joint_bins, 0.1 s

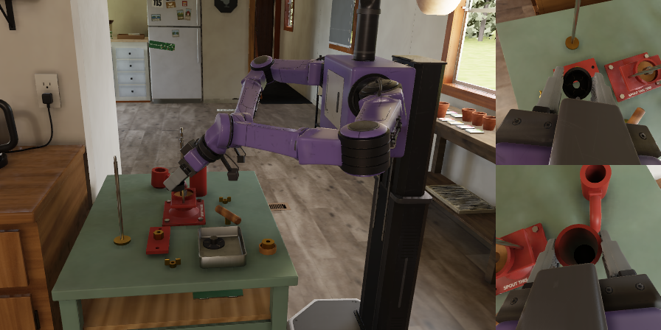R joints 92 42 62 117 -127 -82 127, 545 -153 108, 70 -9 -71, -13 -99 0, 60. L joints 74 70 98 117 -107 -54 49, 578 230 201, 65 -27 -71, -38 -92 0, 42. Torso joints 730. Base. Camera 453 1287 616, -5 -94 -33, -100 5 2

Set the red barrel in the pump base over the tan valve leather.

130 129 129 129 130 127 127 134 122 137 121 132 128 146 105 89 128 128 128 128
